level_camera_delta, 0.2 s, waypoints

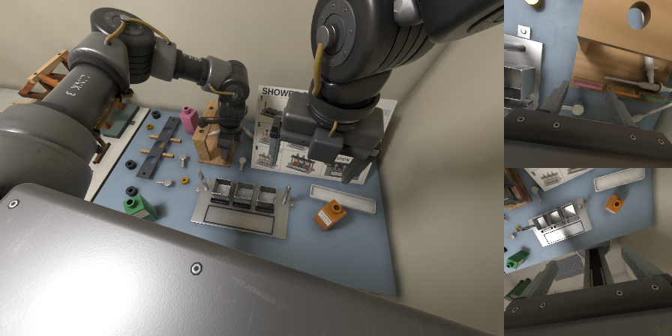R 96 287 181, 0 100 0, 96 0 -29, 110. L -94 606 458, -17 98 4, 19 0 98, 64. Base. Camera 679, 0 85 53, 100 0 0

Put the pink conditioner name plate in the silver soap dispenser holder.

R500500500 L501509499500500500500 B500500500
